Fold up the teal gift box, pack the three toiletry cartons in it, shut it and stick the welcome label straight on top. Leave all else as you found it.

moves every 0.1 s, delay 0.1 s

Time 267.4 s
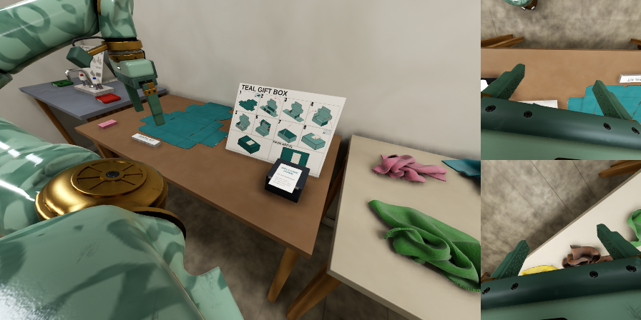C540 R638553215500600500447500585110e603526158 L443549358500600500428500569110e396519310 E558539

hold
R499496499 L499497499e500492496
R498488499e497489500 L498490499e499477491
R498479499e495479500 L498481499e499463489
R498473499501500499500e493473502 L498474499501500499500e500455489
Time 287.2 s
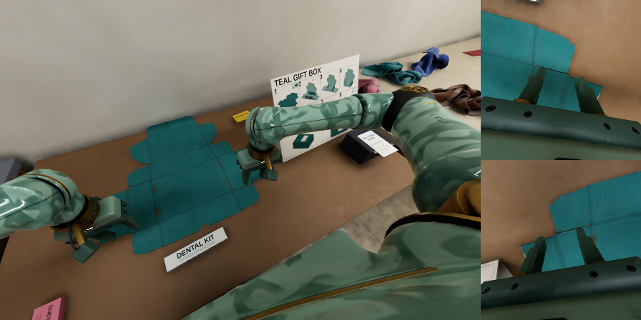C552 R512618325492600496410491458050e589556329 L427618286508600503409509459050e374555231 E475552

L499500500
hold
R495500511 L495500510
R486500530 L486500529
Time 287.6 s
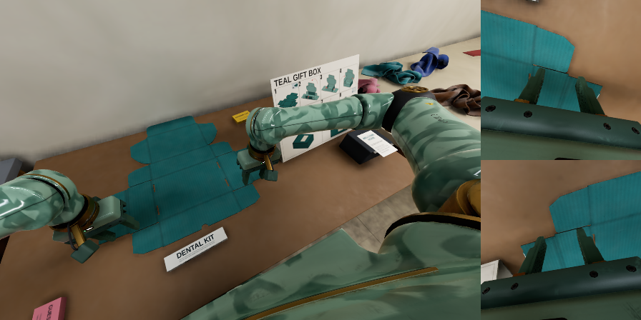C552 R512618325492600496410491458050e589556329 L427618286508600503409509458050e373555230 E475552

R478501544 L479501545
R476501550 L477501550
R476500550 L477501550501500500500
R477500549 L477501549
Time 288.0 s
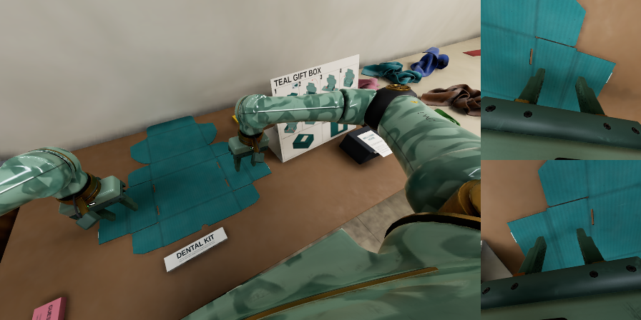C553 R504619340492600496410491458050e580556332 L419619301508600503409508458050e377556239 E475552

R477501549501500500500 L477501549
R476501549 L477501549
R479509544 L479510544
R483525534501500500500 L484525534
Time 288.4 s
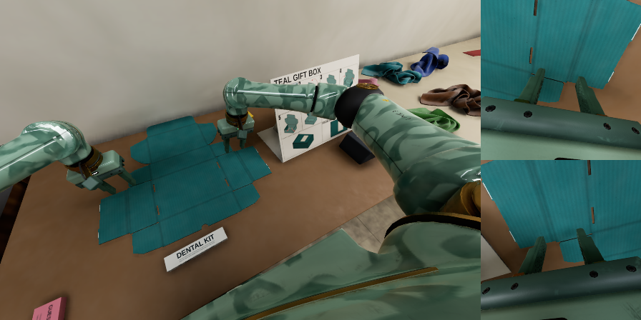C552 R494619361492600495410491458050e565557335 L410620322508600502409509458050e384557251 E475552

R490533520 L491533520
R496528509 L496528509
R499517502 L500518502
R500512499 L501511500
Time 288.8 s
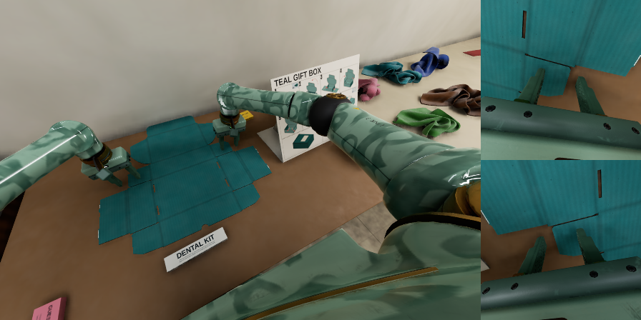C553 R490630371493600495409491458050e554563333 L406630332508600502409509459050e392563259 E475552

R500508500 L501508499
hold
hold
R498503493 L506503497500500499500
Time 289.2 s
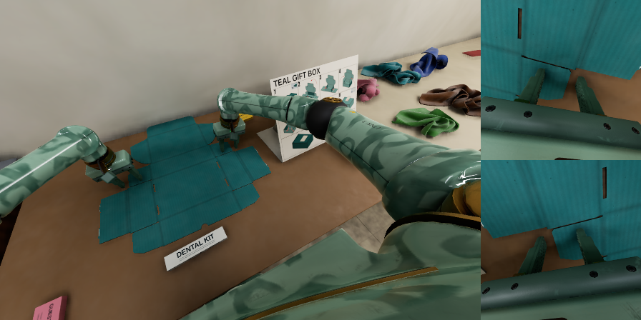C552 R489633372492600497409492458050e552564334 L405633333507600504409508459050e392564260 E475552

R496501487 L510501493
R491501482 L506501489
R488501483 L496501486
R485501485 L487501486
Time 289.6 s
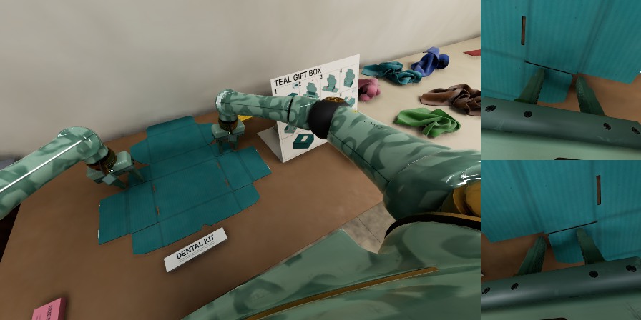C553 R488632368493600497410492458050e554564333 L408632330507600504409508459050e391564257 E475552

R484501486 L485501487
R483501485 L484501487
R485500488 L484500488
R489498499 L483498497
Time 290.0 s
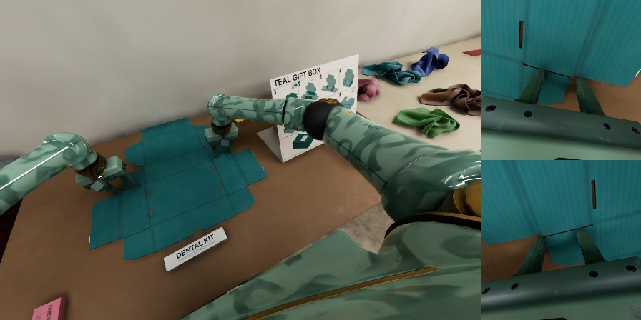C552 R482632363493600497409492458051e550565333 L402632325508600504409509459050e386564252 E475552

R496495512 L483495506
R500495513 L490495508
hold
L500498500
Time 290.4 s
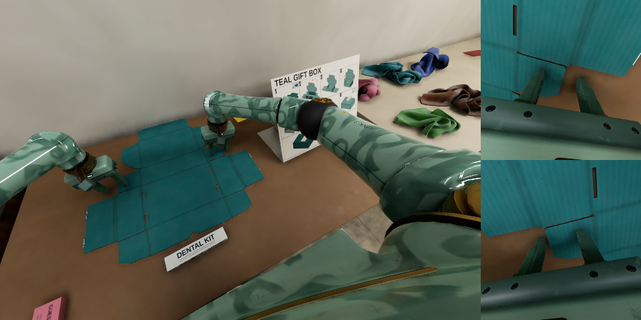C553 R480631365492600496409491458050e547564332 L396631326508600503409509459050e387563252 E475552

hold
hold
hold
R502503503 L503504504
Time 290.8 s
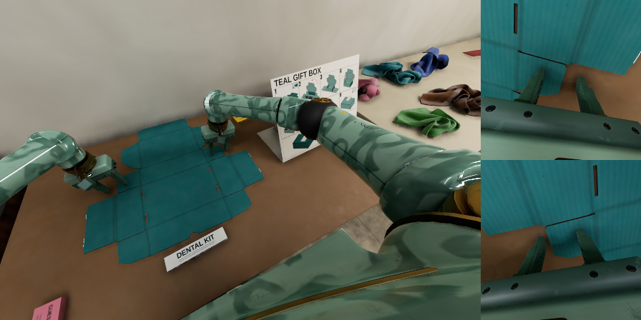C552 R480631365492600496410491458050e547564333 L396631326508600504409509459050e387563253 E475552

R503506506 L506507508
R500506504 L509506508
R495503499 L510503506
R492503498 L509503505
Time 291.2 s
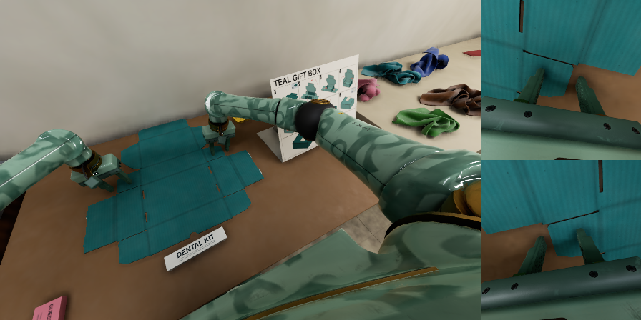C552 R480633367493600496409492459051e546565333 L398633329507600503409508458052e389564256 E475552

R490503496 L510503506
R492501497 L507501504
R494498497 L505498503
R497493499 L503493501
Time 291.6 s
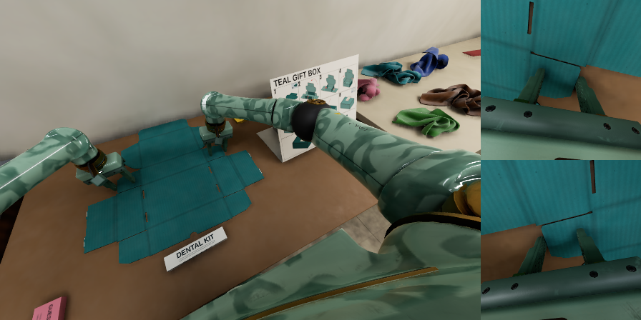C552 R478633366493600497409493459051e543564332 L400632330507600503409508458051e390564257 E475552

R497487498 L503487501
R496482497 L505482501
R493479495 L508479503
R487476493 L512476506
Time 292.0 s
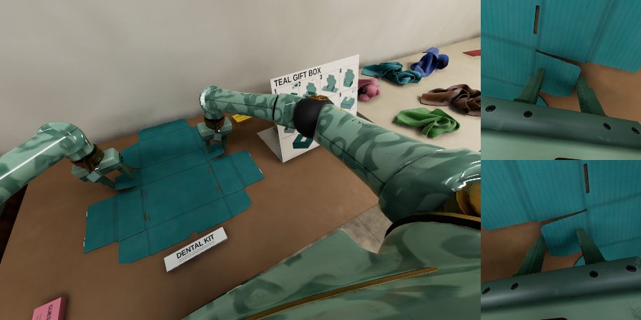C552 R477627366493600497409492458051e544562333 L401627330507600503409508459051e389562257 E475552

R482474491 L518474508
R475476488 L525476511
R469481485499500502500 L531482513
R464489483498500504500 L536489516502501496500
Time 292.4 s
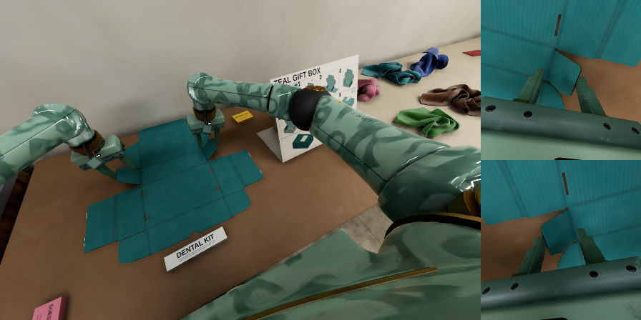C552 R470617363493600497409493459052e540557334 L408617334506600504409507458052e390557260 E475552

R462498482497500507500 L538498517503501492500
R463509483495500511500 L536509516505500488500
R468519485492500515480 L531519514506500485480
R480530491492500516500 L520529509507500484500
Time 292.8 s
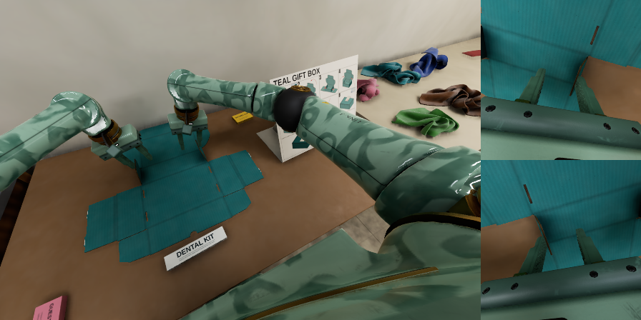C552 R455614356483598493411481459048e531556332 L422614341517598509411519460048e395557266 E475552

R491536496493500516500 L509534505507499484500
R494523496495499514500 L505522503507499487500
R496517496496500509500 L504516500505500491500
R497512497498500505500 L503512500
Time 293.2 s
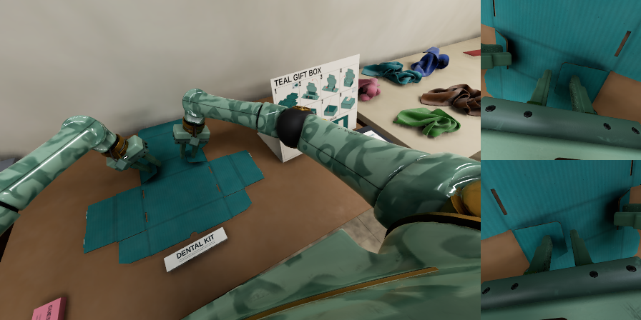C552 R451625354464592484416461462030e534567329 L427625342536592517416540462030e396567262 E475552

R498509498 L502509501
hold
R500497500500500499500 L500497499
R503483501502500495500 L497483497498500505500
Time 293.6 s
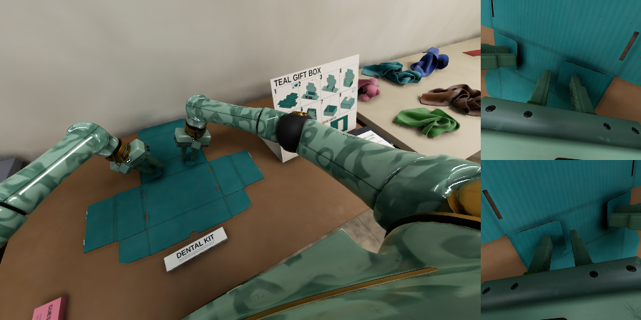C552 R450628353462591483417458462030e534569328 L428628343538591517417542463030e397570261 E475552

R506467503505500490500 L494468496495500510500
R512458505507500487500 L490458495494500513500
R517459504507500485520e499465509 L488459490493500514520
R525471490505500487500 L492470474493500513500
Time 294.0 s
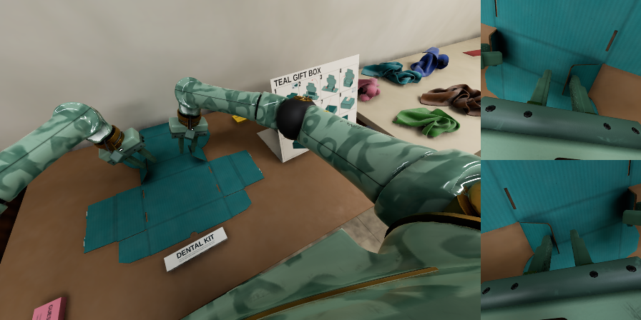C552 R454615355475596489413473460032e534562330 L424615341525596512413528460030e395562263 E475552

R533484474504500489500 L499484458494500511500e477479481
R539494466504500491500 L502494448496501509500e474487474
R540499465503500493500 L501499447496501507500
R540507467 L499506448
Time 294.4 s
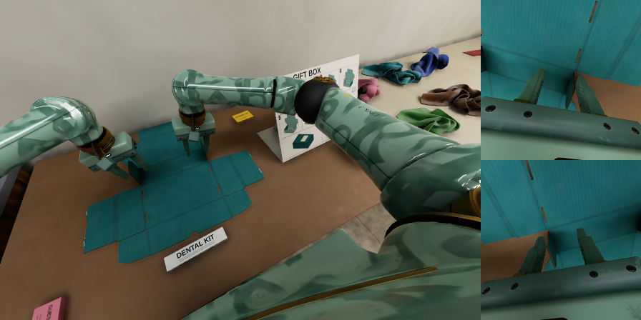C552 R467609345489599497410489459050e543553335 L423609324510599506409511459050e387553257 E475552

R541513469 L498512450498500501500
R541516470499500499500 L497516449
R541518470 L496518450
R541518471 L496518450
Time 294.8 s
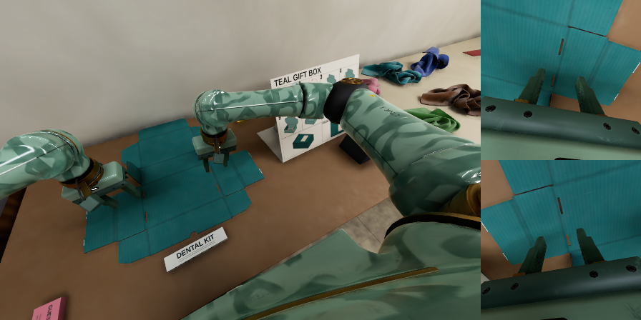C552 R484614332491600497409491459050e559555336 L422614303508600505409509459050e378554243 E475552

R541519471 L496518451
R541518471 L495518451
R538517473 L496517454
R524511482 L498510470
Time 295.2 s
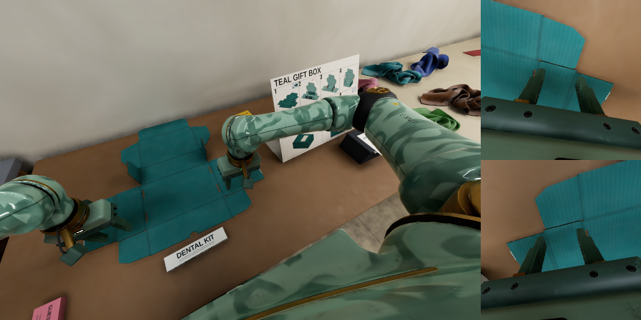C552 R500622320491600497409491459050e575558333 L420622283508600504409509459050e372556226 E475552

R509504493
hold
L500501501
R500502500 L500502500
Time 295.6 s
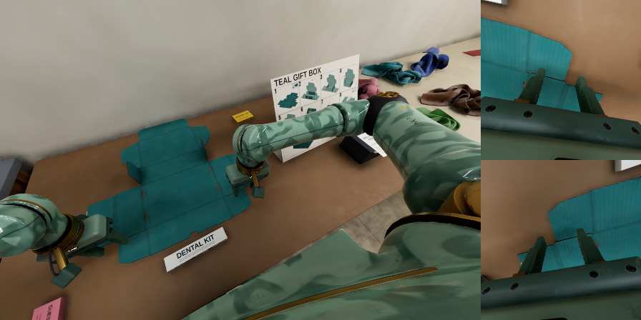C553 R504624317492600496409491459050e580560331 L420624278508600504409509459050e371556219 E475552

R500513500 L501514500
R499525500 L502525502
R499524500 L502524502500500501500
R498514499 L503514501
